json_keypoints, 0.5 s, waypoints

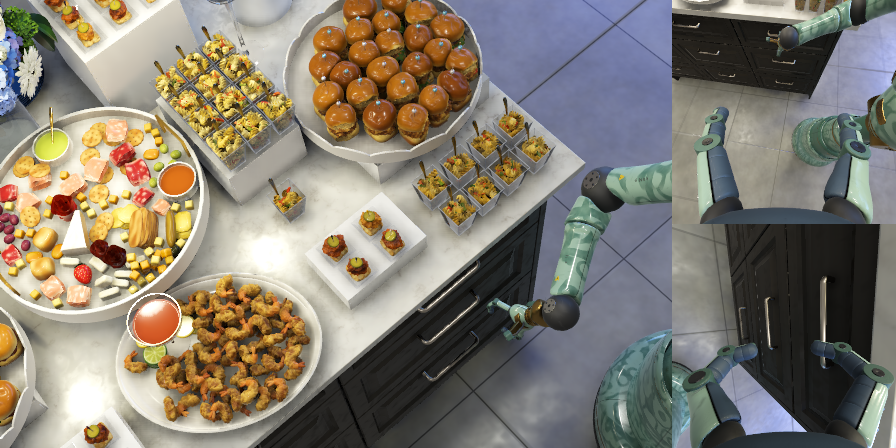R 395 -340 143, 38 -58 -72, 0 -78 62, 38, tips 0 -25 85, 0 24 85. L 285 92 475, 14 -74 -66, -99 -12 -7, 83, tips 0 50 96, 0 -49 97. Camera 889 126 1974, -19 -41 -89, -76 63 -13
{"right": {"points": [349.1, -270.6, 229.6, 394.5, -317.0, 124.6, 394.7, -362.4, 160.8], "thumb": [0.0, -24.7, 84.9], "index": [0.0, 24.2, 84.8]}, "left": {"points": [268.7, 181.3, 553.6, 234.3, 86.0, 471.1, 336.5, 98.8, 478.3], "thumb": [0.0, 49.7, 96.4], "index": [0.0, -49.4, 96.7]}}

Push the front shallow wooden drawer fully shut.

{"right": {"points": [347.4, -268.2, 232.7, 392.8, -314.5, 127.9, 392.7, -359.0, 162.8], "thumb": [0.0, -24.1, 83.9], "index": [0.0, 23.7, 84.9]}, "left": {"points": [268.7, 181.1, 553.6, 234.4, 85.8, 471.1, 336.6, 98.7, 478.3]}}
